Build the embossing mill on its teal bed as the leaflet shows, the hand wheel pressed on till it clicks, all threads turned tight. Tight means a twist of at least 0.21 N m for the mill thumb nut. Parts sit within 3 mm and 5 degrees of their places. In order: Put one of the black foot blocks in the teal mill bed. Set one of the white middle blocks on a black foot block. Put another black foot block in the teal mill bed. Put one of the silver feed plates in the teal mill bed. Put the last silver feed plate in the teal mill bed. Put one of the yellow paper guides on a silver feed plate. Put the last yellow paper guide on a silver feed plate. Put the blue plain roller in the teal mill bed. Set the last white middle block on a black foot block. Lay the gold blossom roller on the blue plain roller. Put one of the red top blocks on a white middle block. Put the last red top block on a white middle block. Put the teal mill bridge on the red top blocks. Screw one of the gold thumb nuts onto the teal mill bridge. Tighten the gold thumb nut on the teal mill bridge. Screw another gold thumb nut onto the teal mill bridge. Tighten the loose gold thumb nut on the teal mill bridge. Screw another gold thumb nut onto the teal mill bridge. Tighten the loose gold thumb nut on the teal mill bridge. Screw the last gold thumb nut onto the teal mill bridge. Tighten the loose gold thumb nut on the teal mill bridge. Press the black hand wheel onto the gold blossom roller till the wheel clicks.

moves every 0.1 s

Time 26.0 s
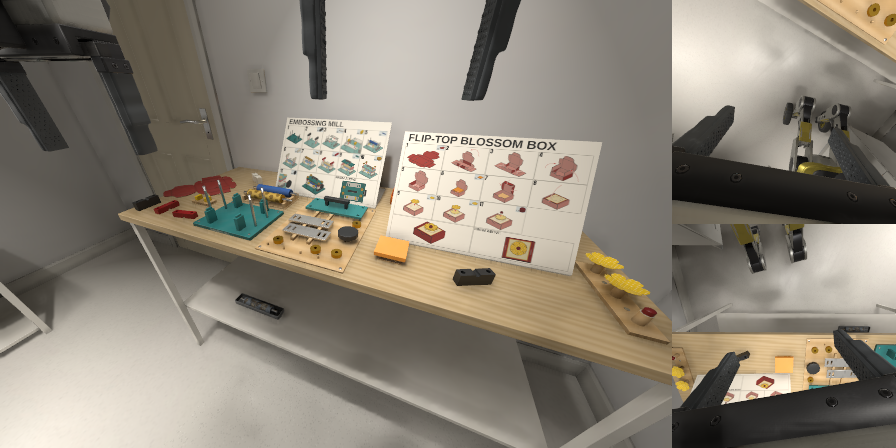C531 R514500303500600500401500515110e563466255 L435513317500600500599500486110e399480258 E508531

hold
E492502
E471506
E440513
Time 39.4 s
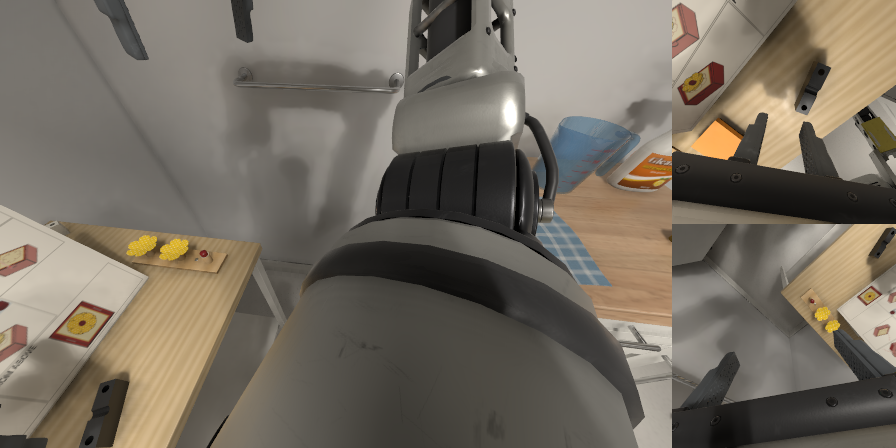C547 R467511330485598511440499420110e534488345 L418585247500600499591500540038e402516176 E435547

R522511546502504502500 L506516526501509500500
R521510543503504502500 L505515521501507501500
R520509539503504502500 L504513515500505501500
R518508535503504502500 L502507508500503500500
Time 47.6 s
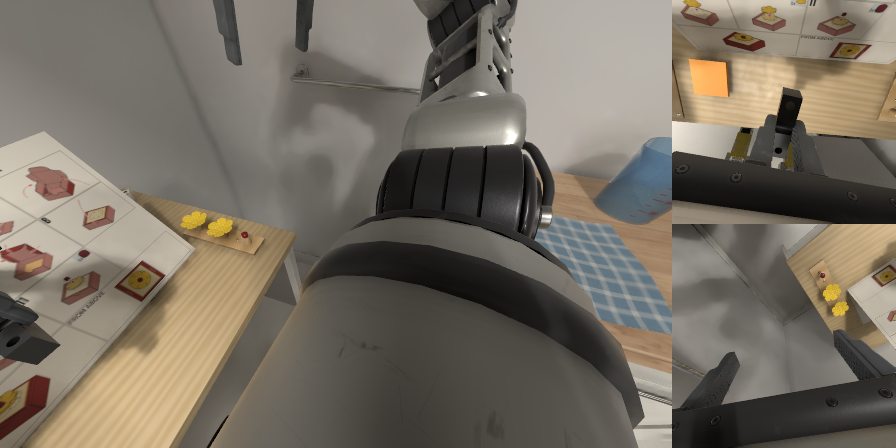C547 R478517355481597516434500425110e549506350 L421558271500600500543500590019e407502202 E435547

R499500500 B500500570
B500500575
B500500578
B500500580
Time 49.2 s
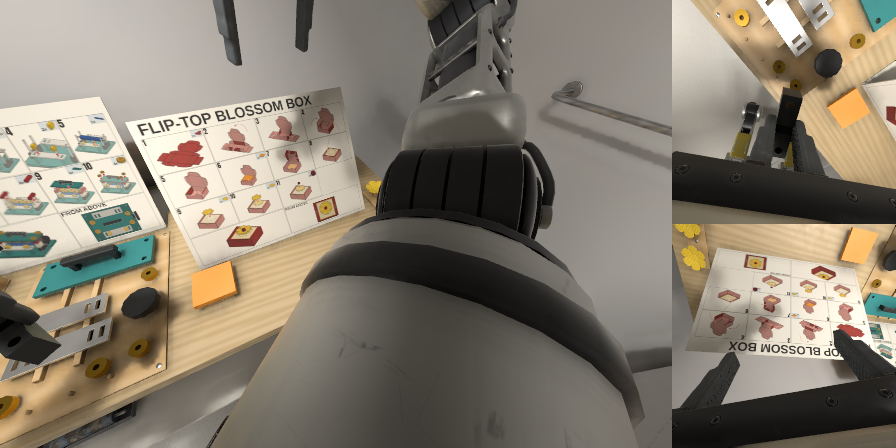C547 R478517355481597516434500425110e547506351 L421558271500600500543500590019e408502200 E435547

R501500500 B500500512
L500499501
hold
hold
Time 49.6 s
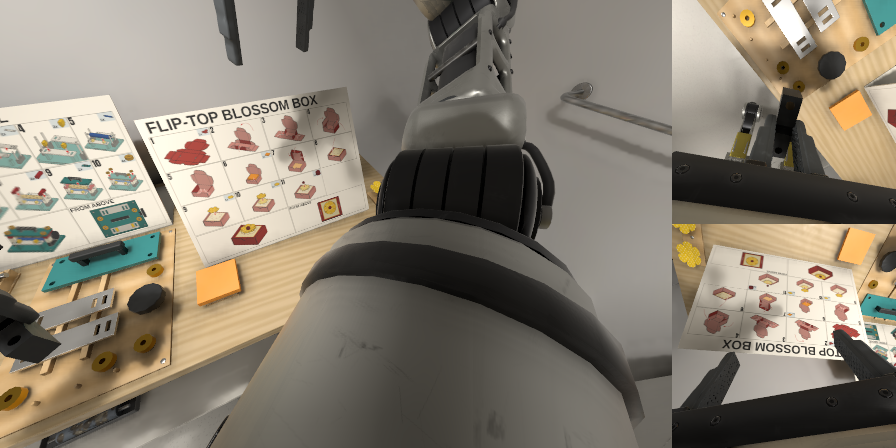C547 R479517355481597516434500425110e546507351 L421558271500600500543500590019e408502200 E435547

hold
R501500514502507502464
R503499528504514504500
R505499534504517506500
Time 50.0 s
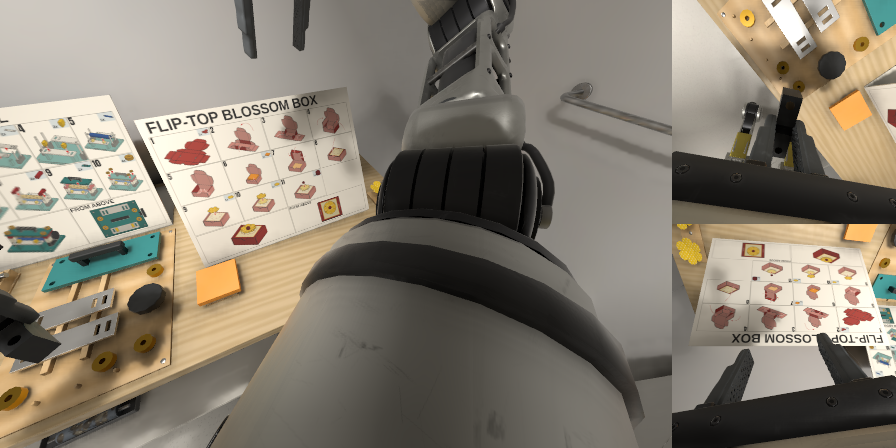C547 R479516362480595522424499435074e547508351 L421558271500600500543500590019e408502200 E435547

R506500534504517507500
R507500534503517507500
R508501533502517507500e501515503
R509501532501516508500e501516503
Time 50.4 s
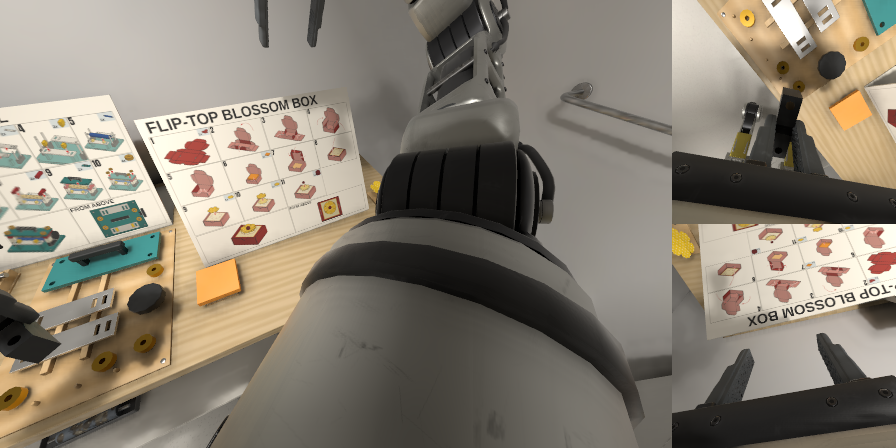C547 R483517377477592531411492456074e548513352 L421558271500600500543500590019e408502200 E435547

R510502532500516509500
R511501531500517509500
R511502530500516509500
R512503529500516509500
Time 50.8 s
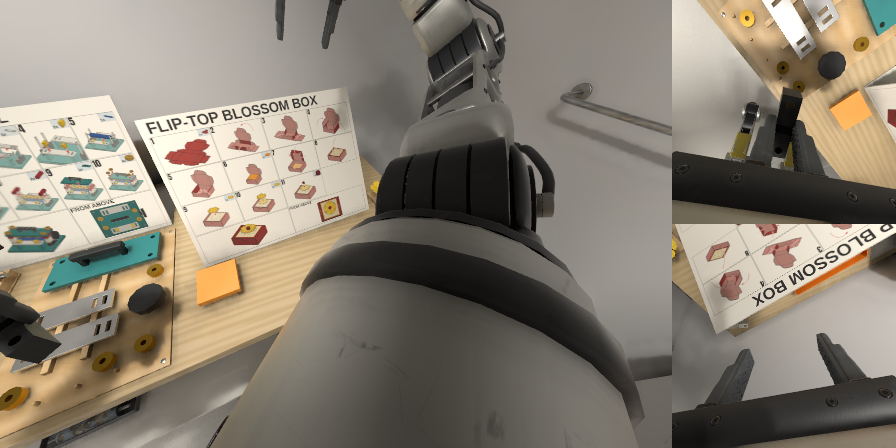C547 R487517390472589537405479478074e550519352 L421558271500600500543500590019e408502200 E435547

R513504528499516510500
R513504527498516510500
R513505527498515510500
R513506526498515510500
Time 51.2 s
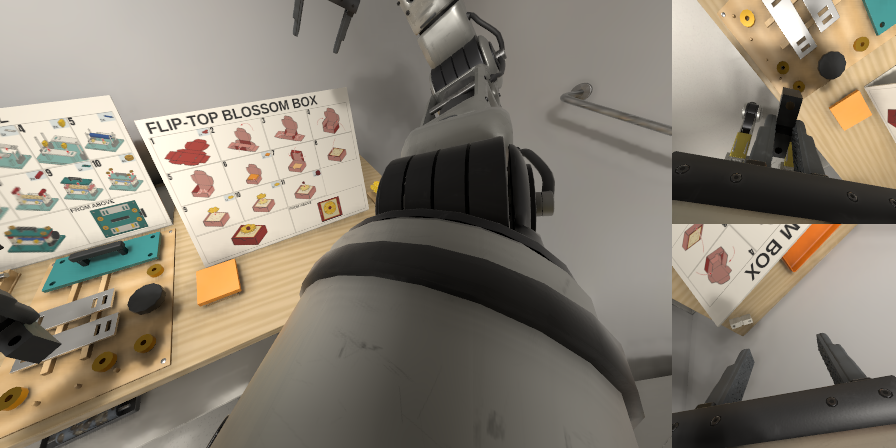C547 R493520402469586541406465501074e552523352 L421558271500600500543500590019e408502200 E435547

R514507525497515510500
R514507524497515510500
R514507523497515510500
R514508522496515510500
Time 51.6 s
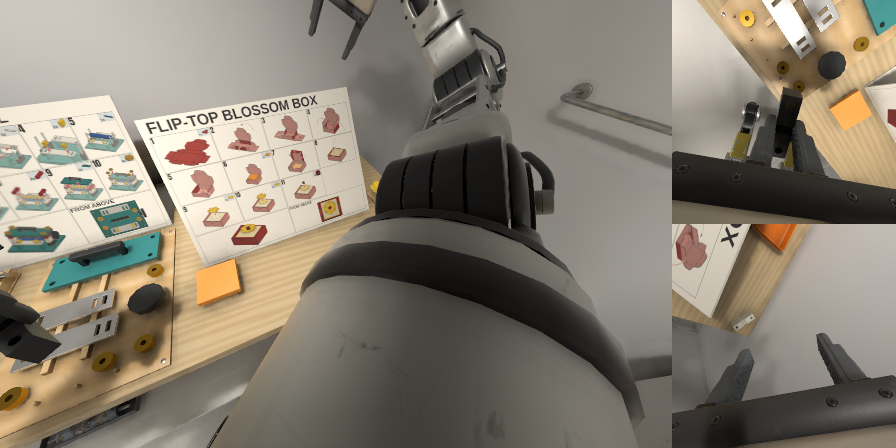C547 R499523412465583544416452524074e554527351 L421558271500600500543500590019e408502200 E435547

R514509522495515511500
R514510521495514511500
R514511520495514511500
R513512519495514510500
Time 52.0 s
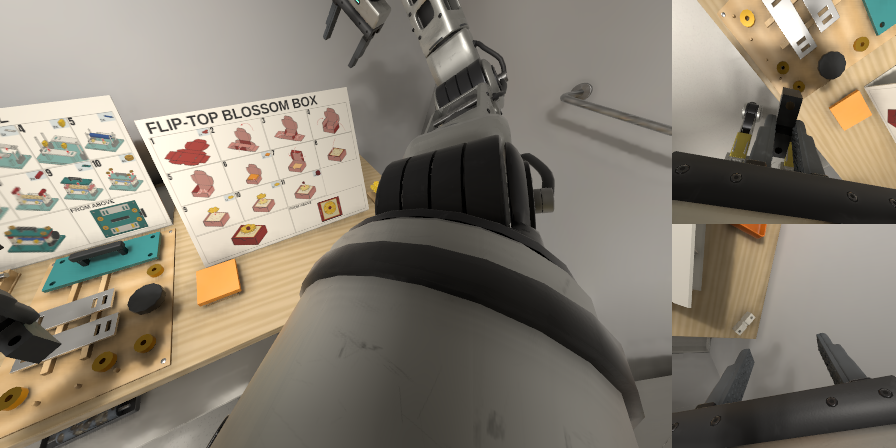C547 R505527421461580545432442545074e556530350 L421558271500600500543500590019e408502200 E435547

R513512518495514510500
R512513517494514511500
R512514516494514511500
R511515515493514510500
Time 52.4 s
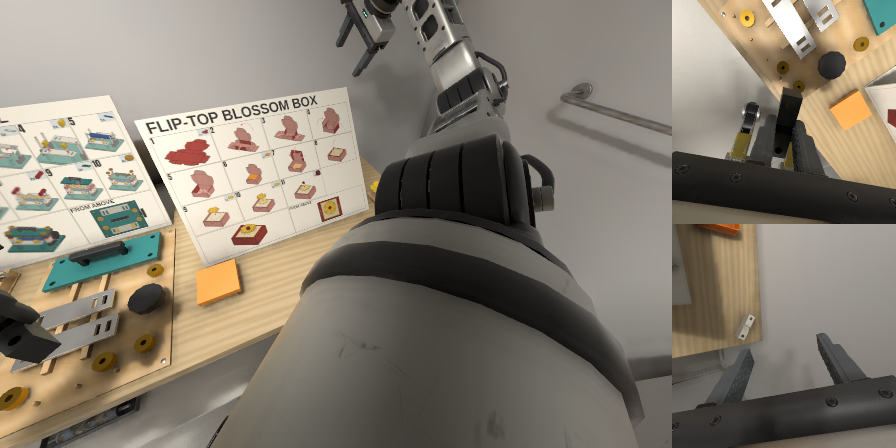C547 R510533428459578546453438563074e557532350 L421558271500600500543500590019e408502200 E435547

R510516514493513510500
R510517513493513510500
R510518513493514510500
R508518512492514510500
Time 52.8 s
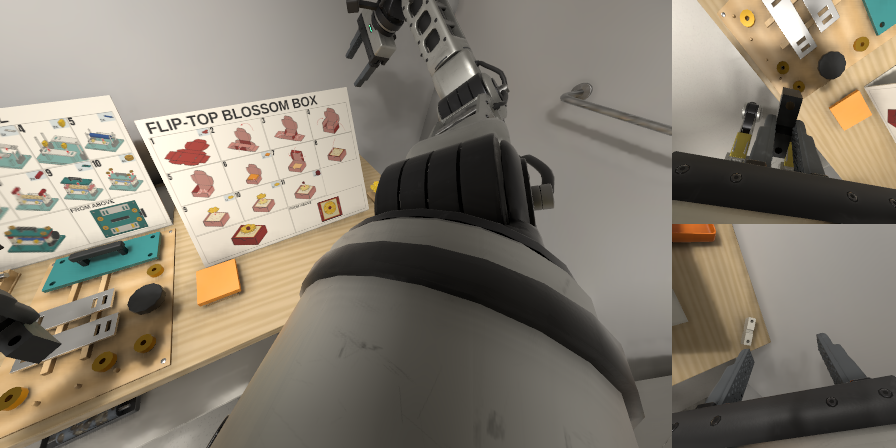C547 R515541434456577546477440577074e558534349 L421558271500600500543500590019e408502200 E435547

R507519510492513510500
R506520509492513510500
R505522509492513510500
R504523508491513509500
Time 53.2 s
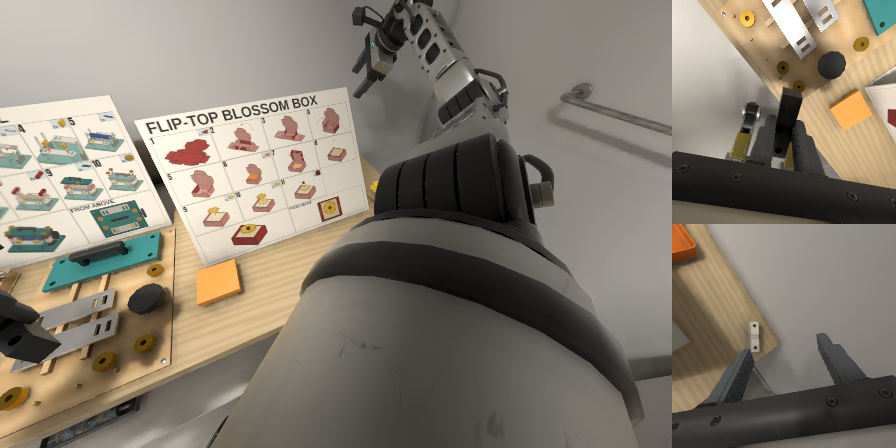C547 R517550438454576546501449586074e559536348 L421558271500600500543500590019e408502200 E435547

R503523506491513509500
R501524505491513509500
R501526505491513509500
R499526504491513509500
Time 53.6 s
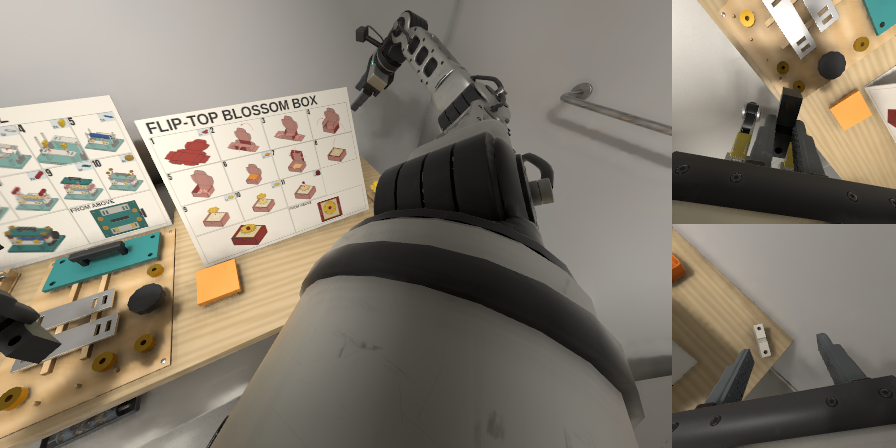C547 R518560440452576544524463590074e559537348 L421558271500600500543500590019e408502200 E435547

R497527503490514508500e498507500
R496529502490513508500e498506500
R494529501491513508500
R493531500490513508500
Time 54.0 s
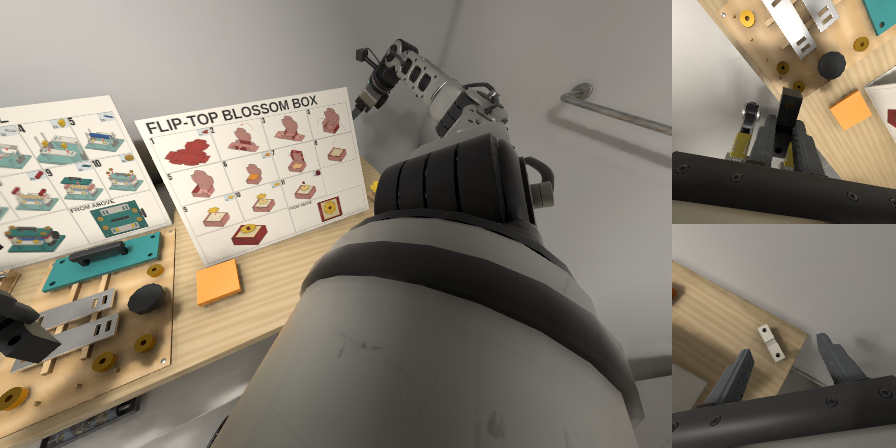C547 R515573441452577543546480587074e559539348 L421558271500600500543500590019e408502200 E435547

R491531499490513508500e500495501
R490530498491512507500e499492503
R490528497492511506500e498490503
R491523498494508504500e495490504
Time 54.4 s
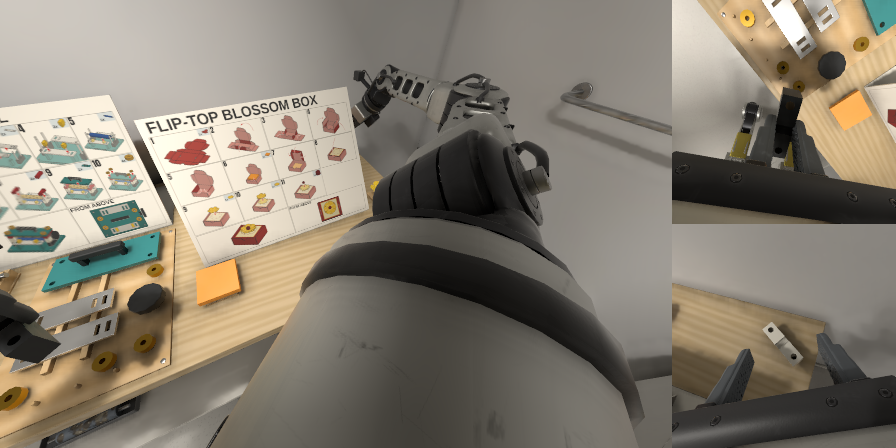C547 R511586440452577541562497579074e558536349 L421558271500600500543500590019e408502200 E435547

R493519498496504502500e494492504
R496510499498502501500
hold
hold
hold
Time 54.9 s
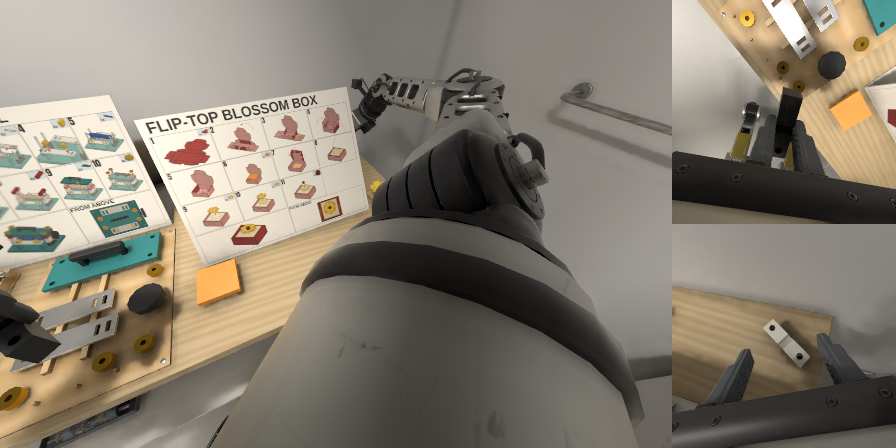C547 R510589440452578540564500577074e557534350 L421558271500600500543500590019e408502200 E435547

R497505503
R495510507
R494514508
R495517508
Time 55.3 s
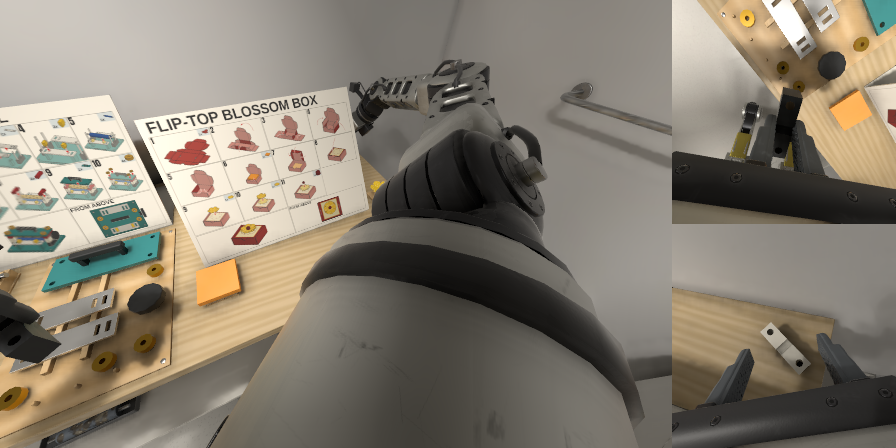C547 R508593442452578540564500577074e551529353 L421558271500600500543500590019e408502200 E435547

R497519505
R499518502
R500515500500500501500
R500512500
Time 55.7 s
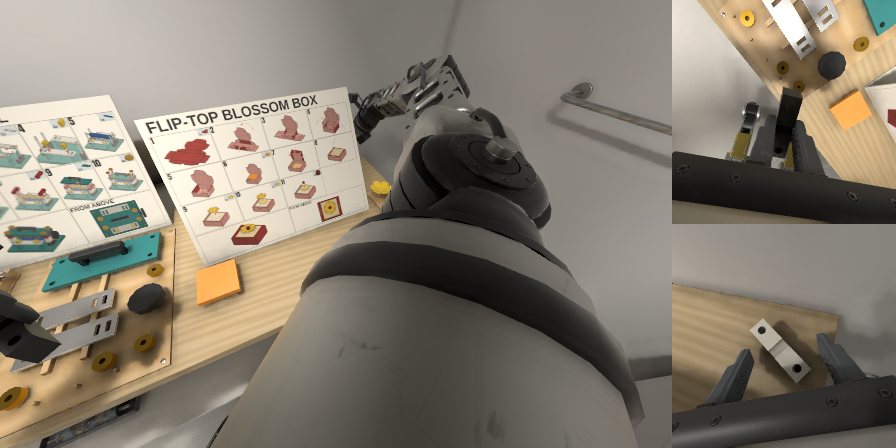C547 R508601443452578540564500577074e543530355 L421558271500600500543500590019e408502200 E435547

R500507500
hold
hold
hold
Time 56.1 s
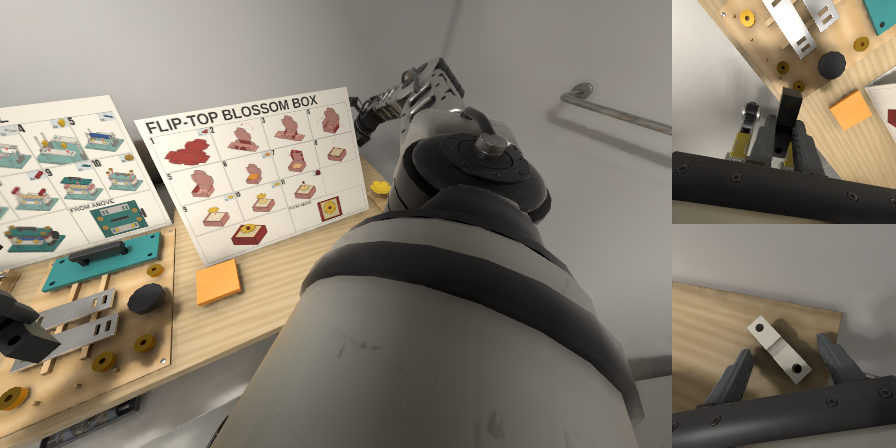C547 R508602443451578540564500577074e542531355 L421558271500600500543500590019e408502200 E435547

R500500500500500500460
R500500500500500500460
R500500500500500500460
R500500500500500500466
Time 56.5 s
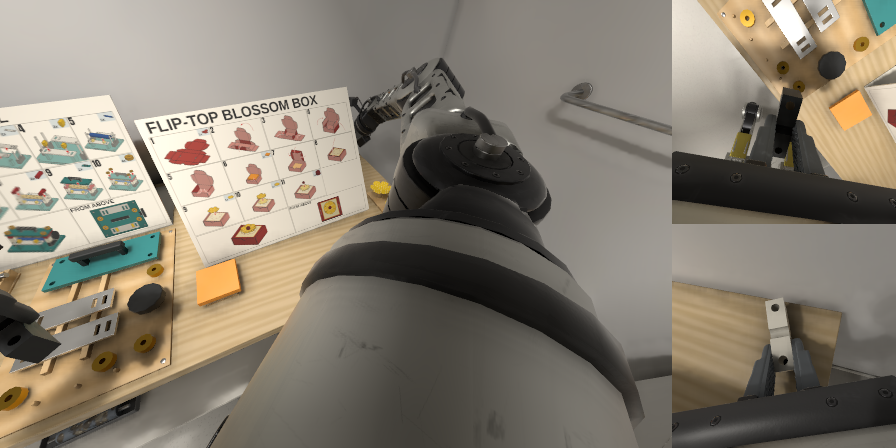C547 R508602443451578540564500577020e542531355 L421558271500600500543500590019e408502200 E435547

hold
hold
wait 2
R500488499e511499497
R501476499e521496494
